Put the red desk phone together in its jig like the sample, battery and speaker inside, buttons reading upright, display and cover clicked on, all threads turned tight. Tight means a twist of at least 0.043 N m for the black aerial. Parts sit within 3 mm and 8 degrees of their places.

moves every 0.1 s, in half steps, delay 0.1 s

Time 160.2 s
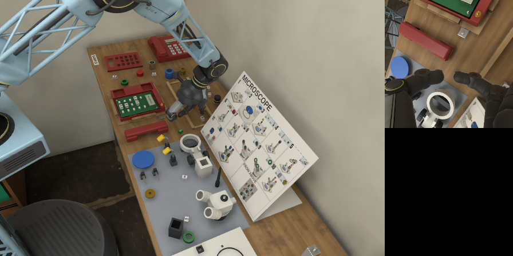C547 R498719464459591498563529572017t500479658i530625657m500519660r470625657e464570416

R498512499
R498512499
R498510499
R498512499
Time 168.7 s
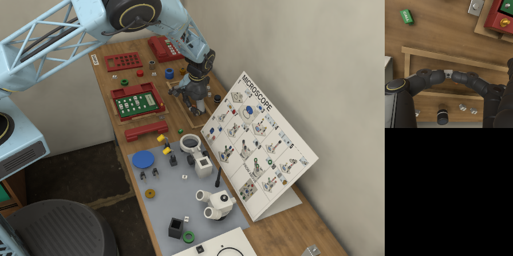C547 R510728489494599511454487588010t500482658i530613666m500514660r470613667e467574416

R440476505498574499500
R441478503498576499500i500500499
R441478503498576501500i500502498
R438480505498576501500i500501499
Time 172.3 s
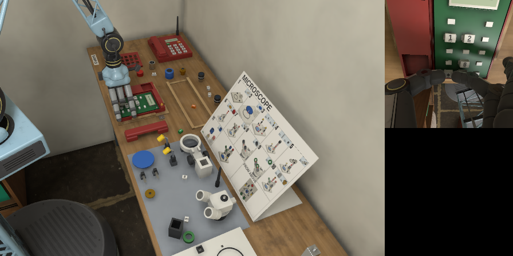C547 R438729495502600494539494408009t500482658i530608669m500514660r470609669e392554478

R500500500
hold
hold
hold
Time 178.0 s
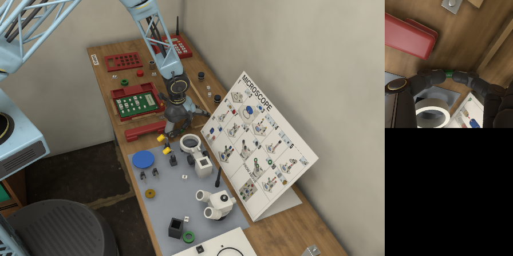C547 R503736462509599509569487571010t500482658i530624658m500515661r470624657e452562434

Ri500495504r500495505
Ri500495504r500494505
Rr500497503
Rr500499500
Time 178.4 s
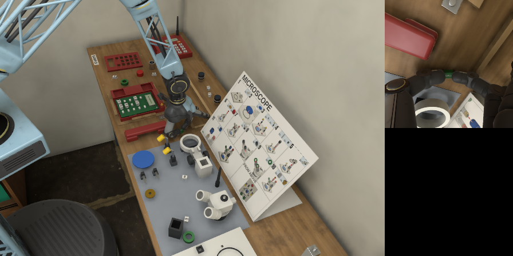C547 R503736462509599509569487571010t500482658i530617663m500515660r470618663e452562434

R500484500500502500500i500497502m500498499r500499501
R499458502500504500500t500502499i500496503m500497499r500498502
R488442511500516500500i500496503r500495503
R469448528499538502500i500496503r500499501e441460528
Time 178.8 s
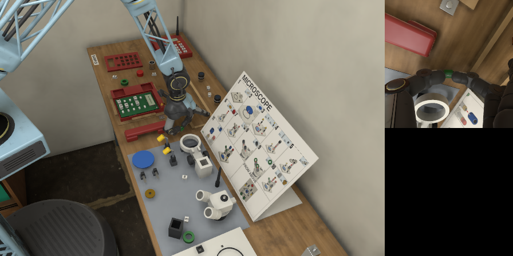C547 R502729463509599509572487568010t500482658i530614666m500515660r470616665e447557434

R456460543499554502500r500499500e438468548
R453474545498558501500r500497502e437480563
R456484541498556501500r500498501e439490572
R456492541499556504500r500496502e438496573
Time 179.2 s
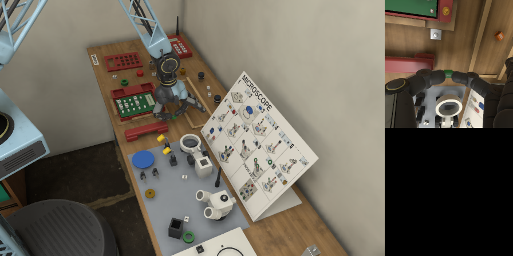C547 R493723472511599504593488534010t500482658i530611667m500515660r470613666e434552446

R456490543499556502500e435498572
R453490545499558502500
R453490545499560502500
R453492546499562504500
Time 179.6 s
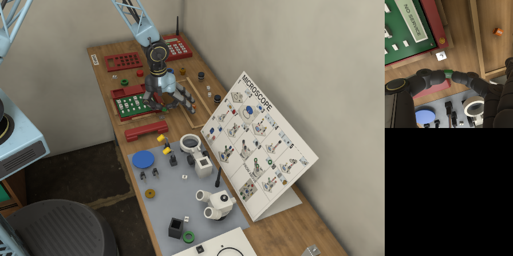C547 R484721481510599500599490492010t500482658i530611667m500515660r470610668e420552460

R452492548499564504500
R447492551499568504500
R445494552499572502500
R442496554501576502500
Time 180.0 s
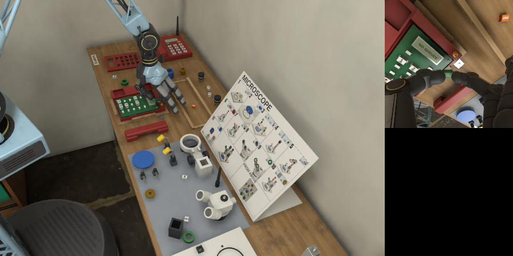C547 R473719491507600495583492445010t500482658i530611667m500515660r470610668e405554473

R444500554501574502500
R447508551501568502500
R456522543501558502500
R471534529502540501500
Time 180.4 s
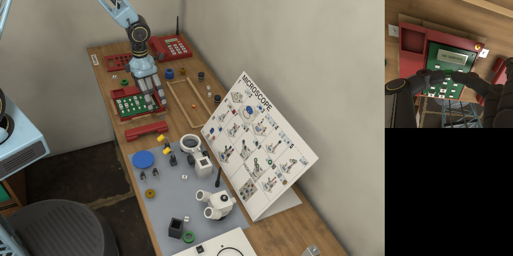C547 R462720502503600494547494412010t500482658i530611667m500515660r470610668e393559483

R485536514500522500500
R494522507
R498506501
R501498498502500501500
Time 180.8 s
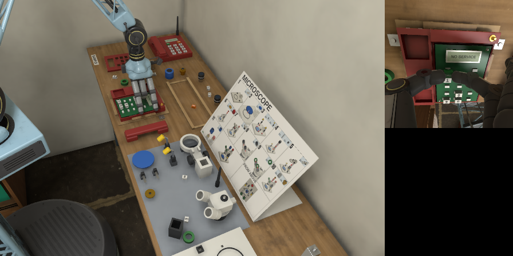C547 R460725504502600494538493408010t500482658i530611667m500515660r470610668e392562487

hold
R500500500
Ri500499501
R500504500500498500500i500498501m500497498r500499501
R500508500
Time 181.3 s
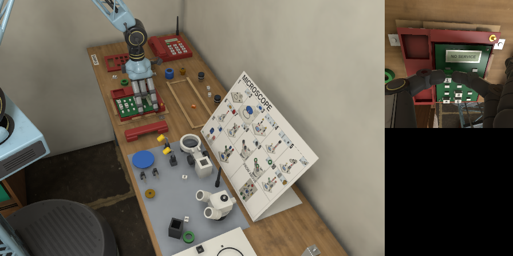C547 R459725504502600495538494408010t500482658i530611668m500515660r470610668e393562486

R500510500i500498501
R500510500
R502510501
R502510501i500499501r500499501
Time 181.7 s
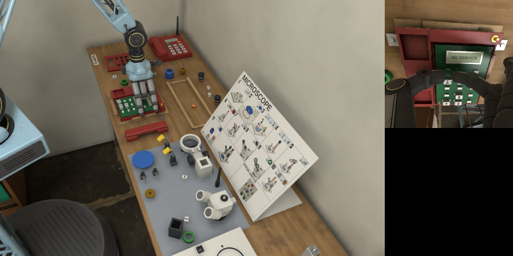C547 R459728504502600495538494408010t500482658i530609669m500515660r470609668e394563487

R500510500
R501508498
R501504498
R500500500
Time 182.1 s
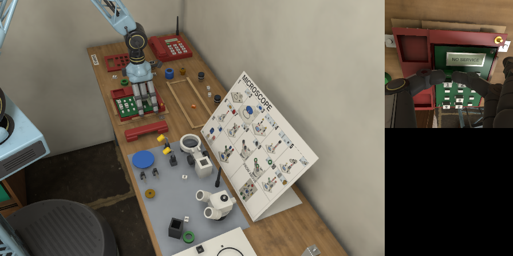C547 R460729504502600495538494408010t500482658i530608670m500515660r470608669e395564488

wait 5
Rm500497499
Rt500501500m500499500
Rt500499500m500501500
hold
Rt500498500
Rt500497500i500504497m500503500r500504498
Rt500496500i500510493m500505500r500510493
Rt500497500i500513491r500512491
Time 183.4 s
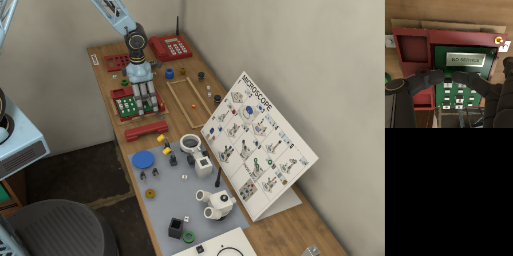C547 R460729504502600495538494408015t500479658i530612667m500518660r470613667e395564488

Ri500511491
Ri500507494r500507494
R500498500i500504496r500505496
R499478502500494500500i500503497
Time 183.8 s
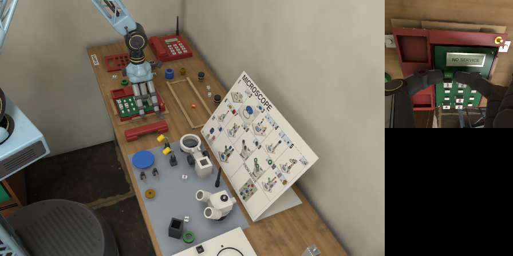C547 R460729504502600495538494408020t500477658i530623659m500520660r470623659e395564488

R501452504500486500500r500502498
R504446516498464501500
R505458531498442501500
R507480540496428501500
